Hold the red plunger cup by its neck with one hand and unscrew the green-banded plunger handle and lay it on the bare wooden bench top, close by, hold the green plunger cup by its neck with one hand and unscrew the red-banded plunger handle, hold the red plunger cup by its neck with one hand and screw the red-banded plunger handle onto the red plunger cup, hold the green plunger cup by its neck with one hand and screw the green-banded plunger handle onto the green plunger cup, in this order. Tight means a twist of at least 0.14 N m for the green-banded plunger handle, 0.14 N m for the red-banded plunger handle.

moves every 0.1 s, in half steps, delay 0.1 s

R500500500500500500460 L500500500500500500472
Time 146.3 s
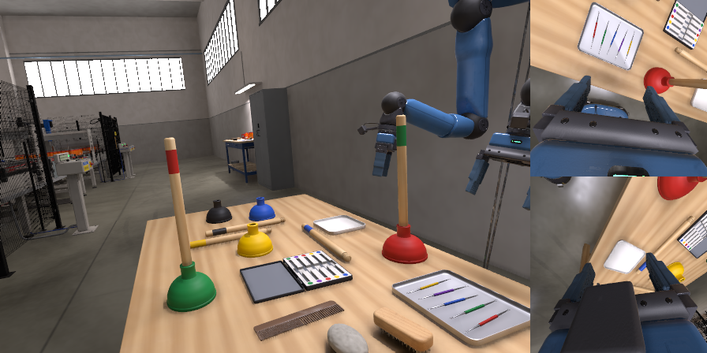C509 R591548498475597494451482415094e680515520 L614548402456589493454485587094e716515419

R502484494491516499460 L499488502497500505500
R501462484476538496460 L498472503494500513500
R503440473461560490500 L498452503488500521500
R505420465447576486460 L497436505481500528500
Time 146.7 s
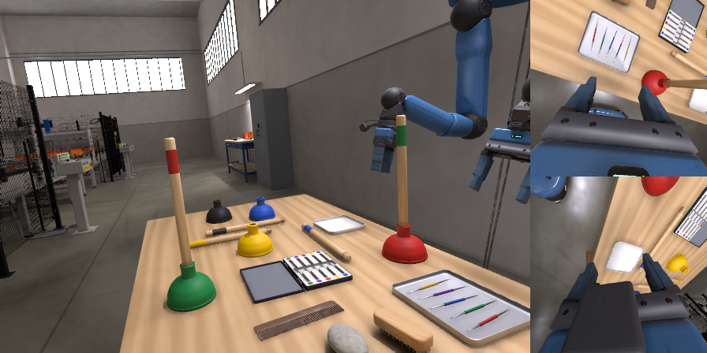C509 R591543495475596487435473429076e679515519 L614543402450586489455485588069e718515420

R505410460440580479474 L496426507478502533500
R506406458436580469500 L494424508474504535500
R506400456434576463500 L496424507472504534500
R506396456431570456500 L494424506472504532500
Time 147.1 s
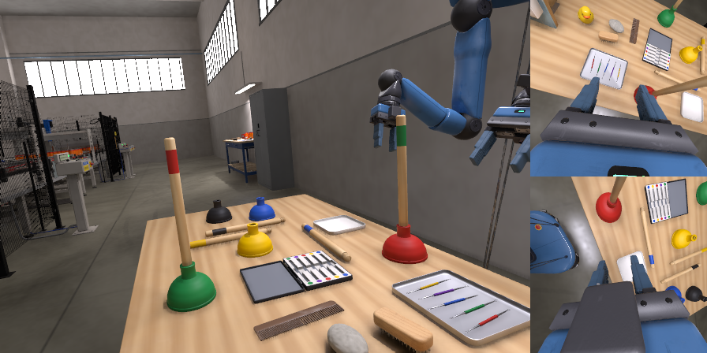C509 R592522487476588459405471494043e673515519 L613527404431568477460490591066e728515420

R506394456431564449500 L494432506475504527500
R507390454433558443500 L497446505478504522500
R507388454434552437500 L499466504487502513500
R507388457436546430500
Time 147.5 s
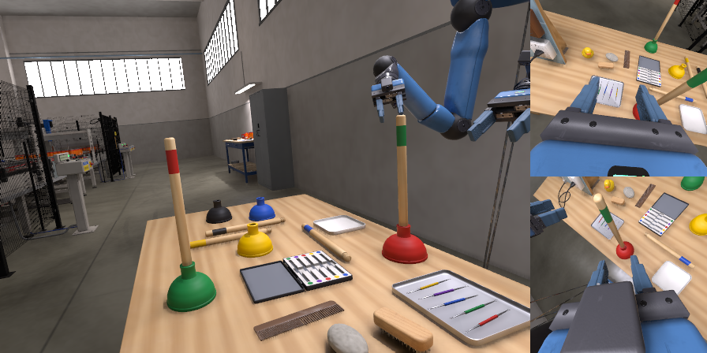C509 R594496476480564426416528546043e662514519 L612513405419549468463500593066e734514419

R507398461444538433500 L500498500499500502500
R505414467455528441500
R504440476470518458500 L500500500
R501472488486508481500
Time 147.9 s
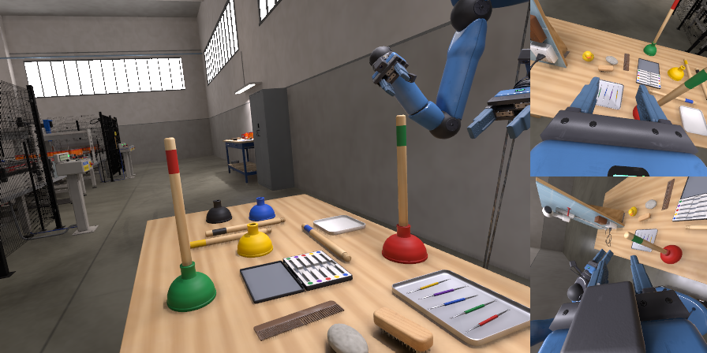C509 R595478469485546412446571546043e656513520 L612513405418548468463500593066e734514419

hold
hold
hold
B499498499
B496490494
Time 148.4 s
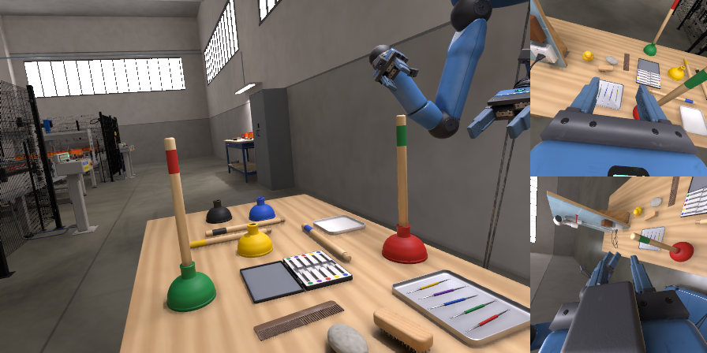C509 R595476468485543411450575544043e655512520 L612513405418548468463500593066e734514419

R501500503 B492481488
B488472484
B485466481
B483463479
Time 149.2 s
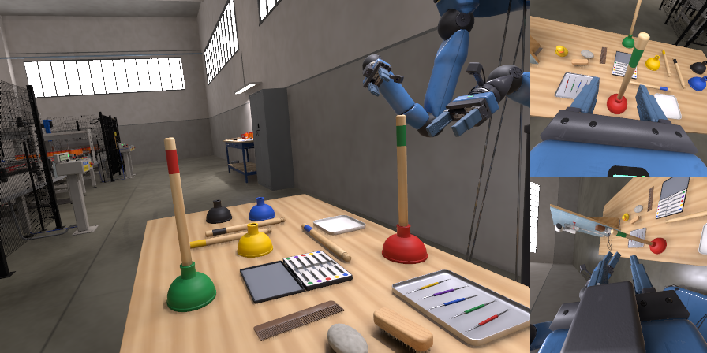C509 R596477507477543413455575548043e661512550 L607513442416548475472501596066e730514442

hold
hold
hold
hold
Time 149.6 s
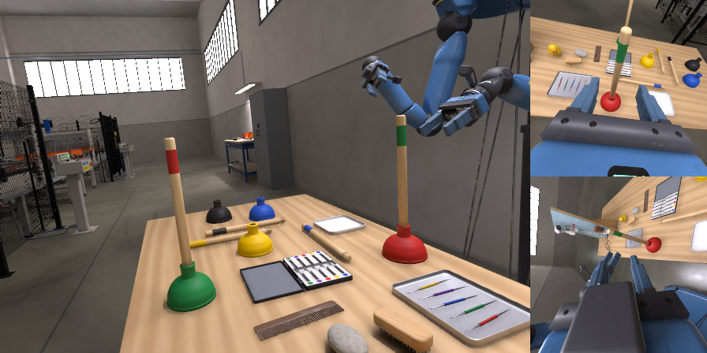C509 R597477511475543413456575550043e662512555 L607513447415548477474500597066e730514446

hold
hold
hold
R500506500e500508500 L500506500e500508500
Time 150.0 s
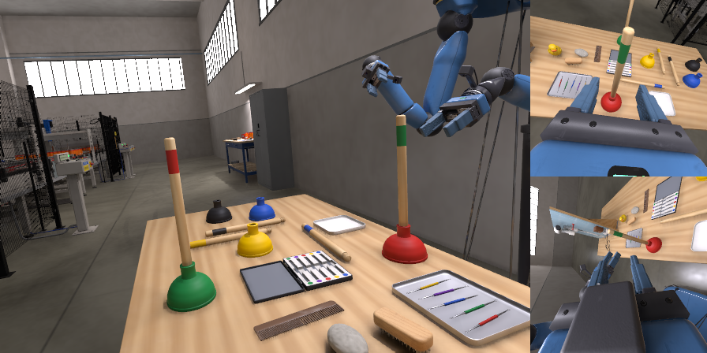C509 R597477511475543413456575550043e662512555 L607513446415548477474500597066e730514446

R500518496e500518500 L499518497e500518500
R500530496e500530500 L499530497e500530500
R500538500e500538500 L501540498e500538500
R499548502e504544500 L502548501e503542499
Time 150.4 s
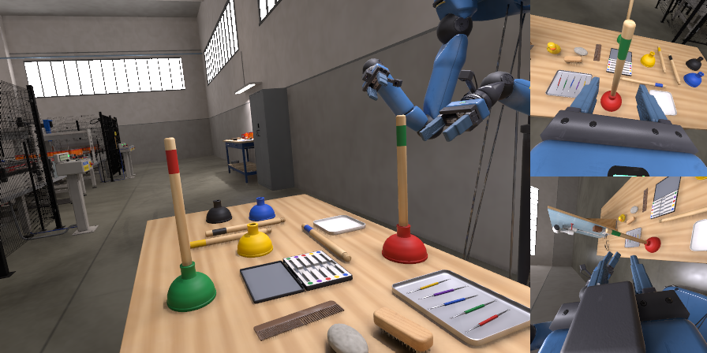C509 R597481511475543413456575550043e663516555 L607517446415548477474500597066e730518446

R501552503e510544498 L501552503e504542500
R502546501e505542498 L499546502e503540499
R500540500e500540500 L500540500e500540500
R499540497e500540500 L501540498e500540500
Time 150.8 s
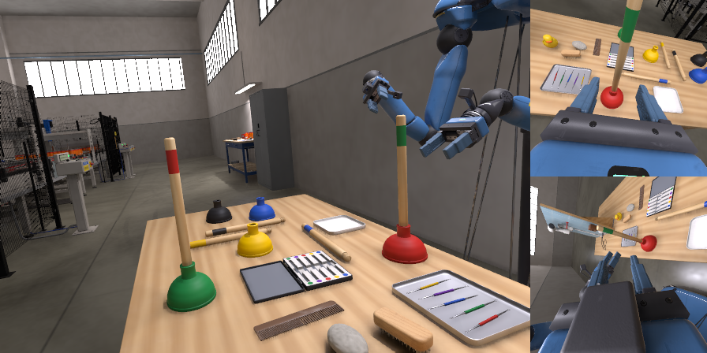C509 R597491511475543413456575550043e664526555 L607528447415548477474500597066e730527446

R501538498e498540499 L501538498e500540500
R502538501e498540499 L500538500e500540500
R499540502e500540500 L500540500e500540500
R500538500e497540501 L500538500e500540500
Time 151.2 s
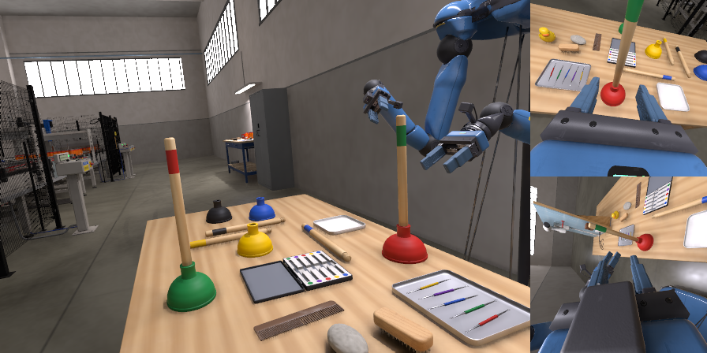C509 R597500511475543413456575550043e664535555 L607537446415548477474500597066e730536446

R500536500e497540501 L500538500e498540499
R500540500e500540500 L500540500e500540500
R500540500e500540500 L500540500e500540500
R500538500e498540499 L500538500e500540500
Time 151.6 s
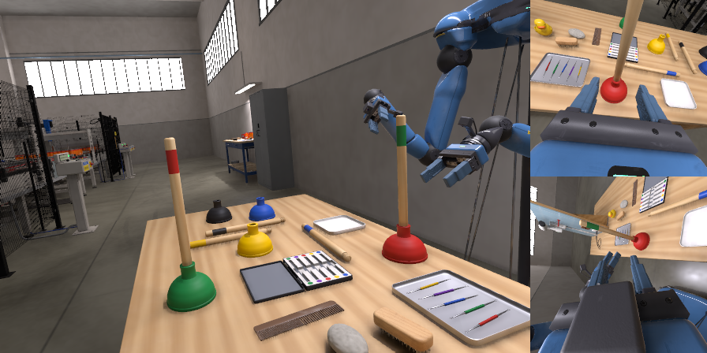C509 R597509511475543413456575550043e664543555 L607546446415548477474500597066e730545446

R500536500e498540499 L500536500e500540500
R502538501e500540500 L502538501e500540500
R502534501e496540500 L500534500e498540499
R500526500e488536501 L500526500e495540502
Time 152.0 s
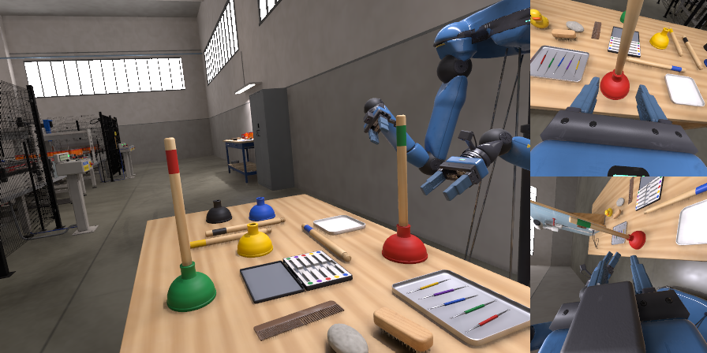C509 R597518511475543413456575550043e664552555 L607554446415548477474500597066e730553446

R500514500e491522500 L500514500e496524500
hold
R500500500
hold
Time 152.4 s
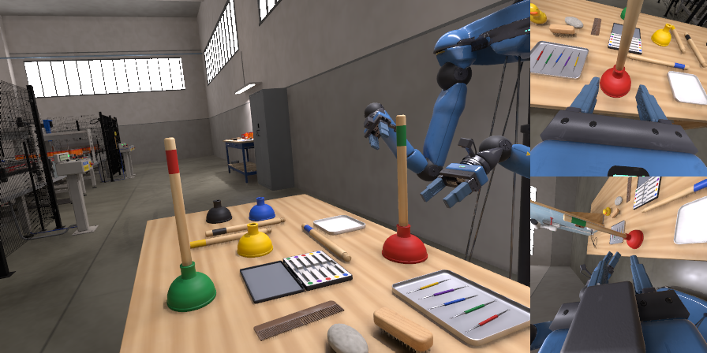C509 R597521511475543413456575550043e662557556 L607558446415548477474500597066e730559446

hold
hold
R500502500493510478500 L475514492
R500502500486522452500 L452526484
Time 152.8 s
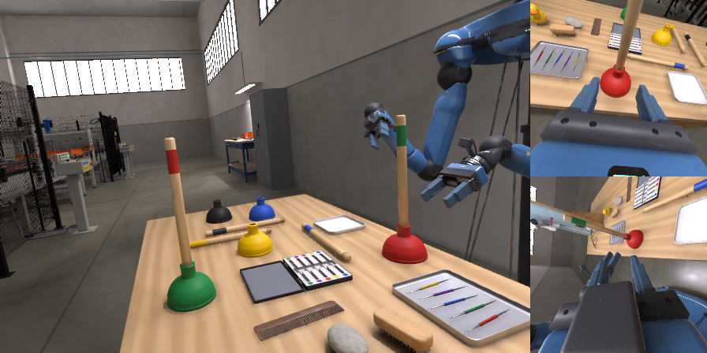C509 R597521511475543413456575550043e662557555 L607558446415548477474500597066e730559446

R496500498481534433500 L444530482
R496500498478540421500 L449528485500498500500
R499500497475542413500 L469516491
R499500497475544410500 L490504497
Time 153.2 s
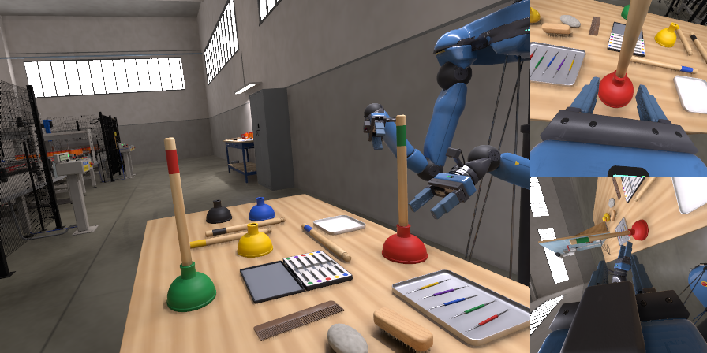C509 R596521511475543413507590543043e662557555 L596564443416548476473500596066e721560448

R500500500476544411500
R500498500475544413500
R498500499475544413500
R496500498475542415500
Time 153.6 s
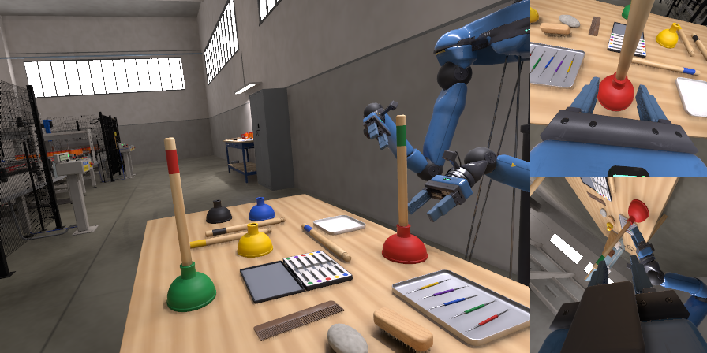C509 R596521511476543413573567513043e662557555 L594564443416548476473500596066e720560448

R498500499479536428500
R500500500486526445500
R500500500492514469500
R500500500497506489500
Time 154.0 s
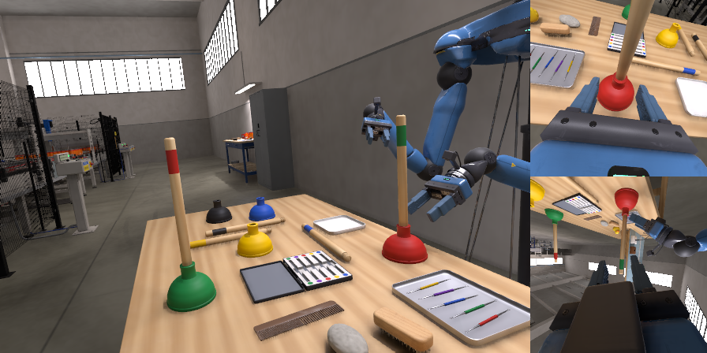C509 R596522510476543413597519483043e661557555 L594564443416548476473500596066e720560448

hold
hold
L483510498501502498500
L466520496502502496482
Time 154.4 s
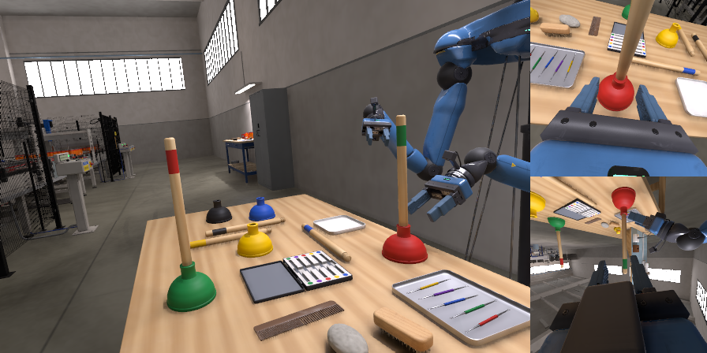C509 R596522510476543413597514480043e662557555 L594564443416548476473500596066e720560448

L453528491
L447532488
L454528489
L468520492
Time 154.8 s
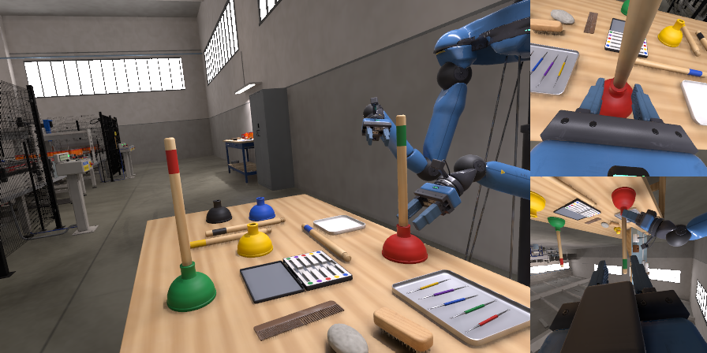C509 R596522511476543413597514480043e662557555 L583571440416550477474500597048e710560449

L484508496
L496502498
hold
L502500501500500500460
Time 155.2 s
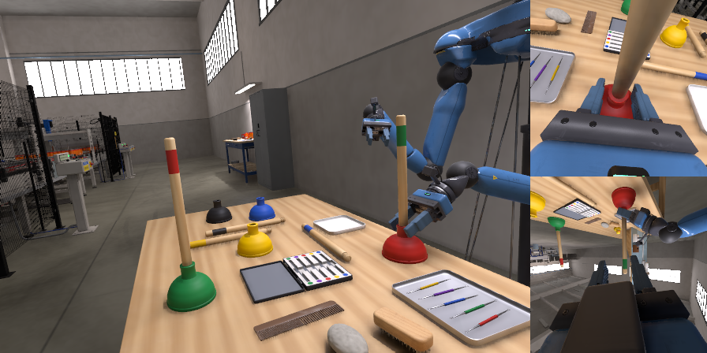C509 R596522510476543413597514480043e662557555 L580573440416550477474500597048e708560449

L500498500500500500460
L500500500500500500460
hold
hold
L500498500500500500463
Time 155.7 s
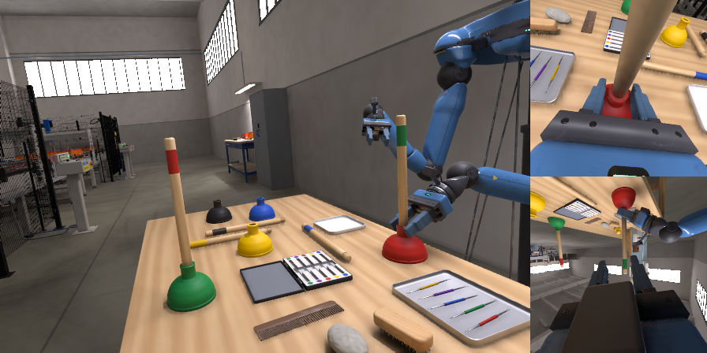C509 R596522510476543413597514480043e662557555 L580573440416550477474500597037e708560449

hold
hold
hold
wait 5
L499476497490502502500
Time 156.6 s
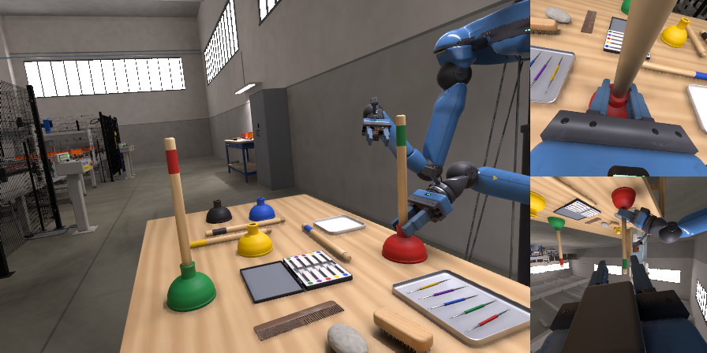C509 R596522510476543413597514480043e662557555 L580573440416550477474500597032e708560449

R500498500499500497497 L496456495478502504500
R501500498496506487500 L489456492456502511500
R501502498491516470500 L481464488435502516500
R501504498485526451500 L479470489427502518500
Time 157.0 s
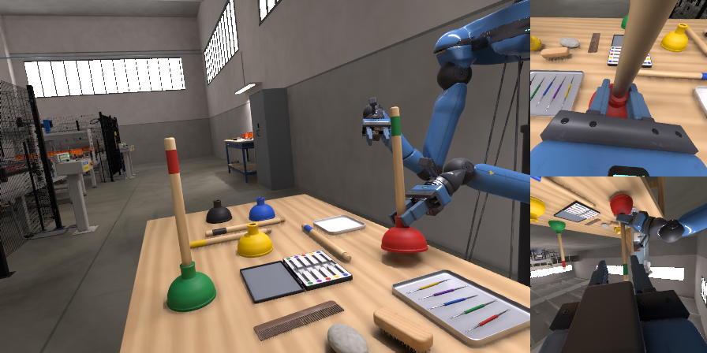C509 R596522510476543413597506476043e661557555 L578565438413538467475523594032e707560450

R500508496482530439500 L480474490429502519500
R498512483485526447500 L481478493433504519500
R494514472491520461500 L483480493439504518500
R494514472493512474500 L488482494445502514500
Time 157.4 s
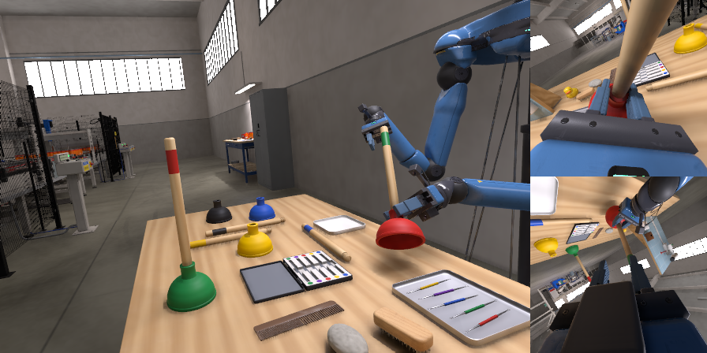C509 R595524508475542413585466459040e663557555 L574560436409505458470564571032e706560450

R495512479497506489500 L489484494453502512500
R497506489 L492488498466502509500
R500502496500500500500
hold
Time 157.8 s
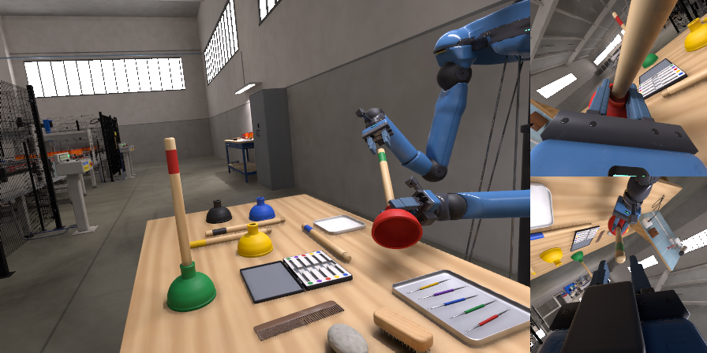C509 R594526504475543413580458457040e665558553 L571558435409485461465580549032e704559450

hold
hold
R497504485500502500497
R491512466501502498500
R487522448 L500498500499500502500
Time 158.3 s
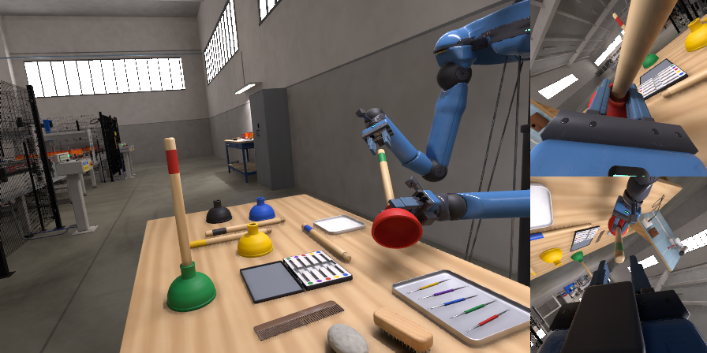C509 R594526502475543413580458456040e665558553 L572558435409485461465580549032e704559450

R484528440499502497500
R485526447499502497500 L499500497500500500500
R489520460499502497500
R495510479 L502498501
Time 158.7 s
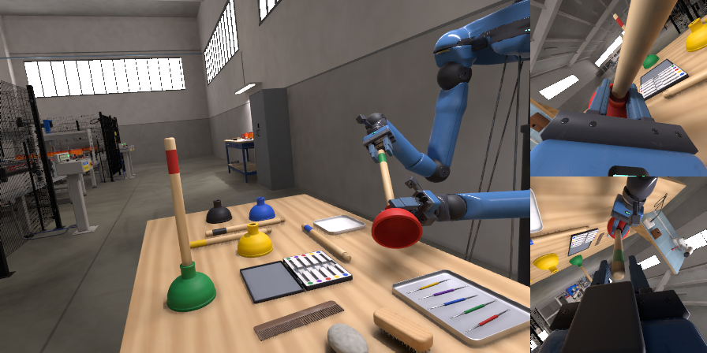C509 R590532490475543413578456456037e666558550 L571558435409484461465580549032e704559450

hold
hold
R500498500500500500464 L500498500
hold
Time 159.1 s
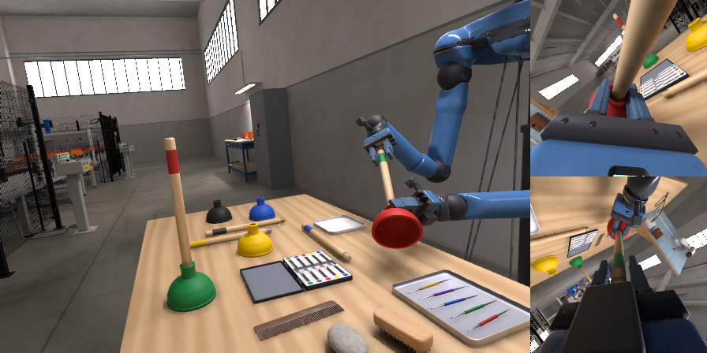C509 R590533488475543413578456455037e666558549 L572558435409484461465580549032e704559450

hold
hold
hold
hold
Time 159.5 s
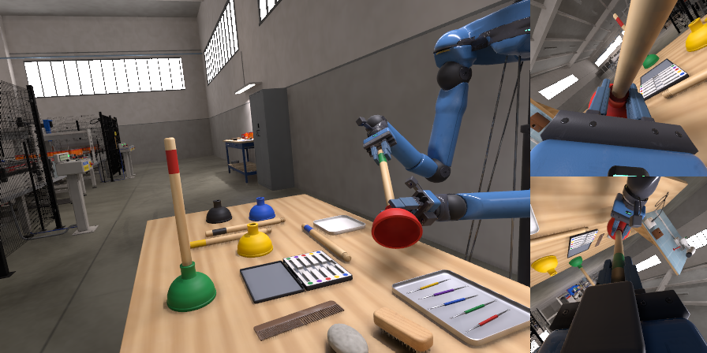C509 R590533488475543413578456455022e666558549 L571558435409484461465580549032e704559450

hold
hold
R500500500512480542500
R502500501523458582500
R501500503527452595500
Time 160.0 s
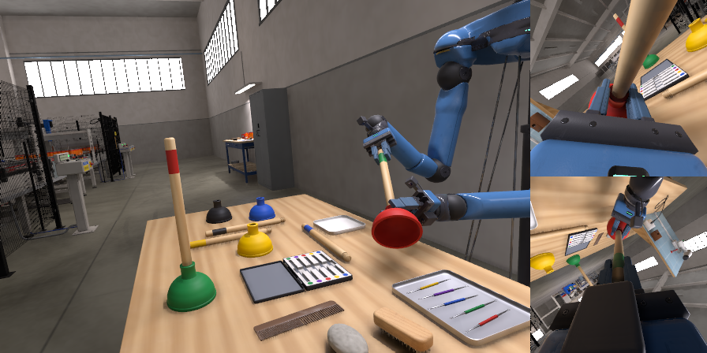C509 R590533488475543413585467459021e666558549 L572558435410484461464579549032e704559450

R501498503528452598500
R502498501528452598500
R502500501529452596500
R500500500529452596500
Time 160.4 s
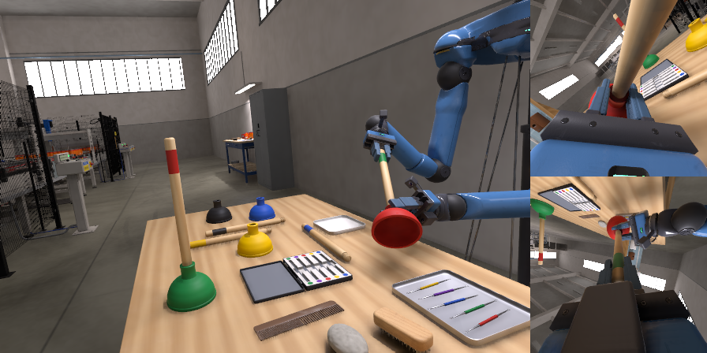C509 R590533488475543413591541494021e666558549 L571558435409484461465580549032e704559450

R500498500529452596500
R501498503529452596500
R501500503529452596500
R501500503529452596500
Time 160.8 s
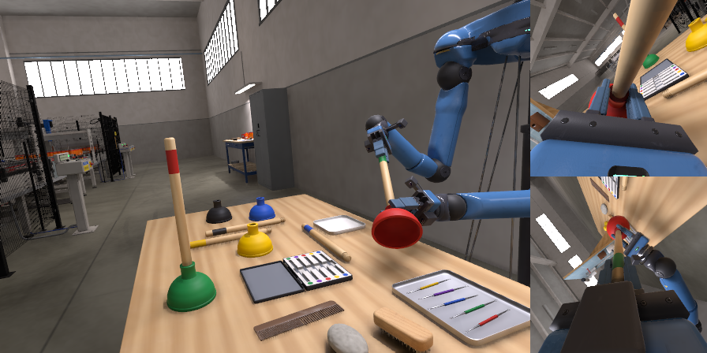C509 R590533488475543413526589537021e666558549 L571558435409484461465580549032e704559450

R502500501529452596500
R502498501529452596500
R502498501529452596500
R501500503529452596500
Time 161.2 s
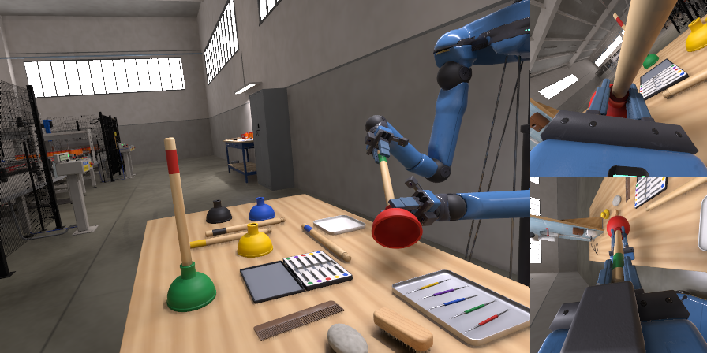C509 R590533488475543413447569549021e666558549 L571558435409484461465580549032e704559450

R501500503529452596500
R499500502529452596500
R500498500529452596500
R502498501528452598500
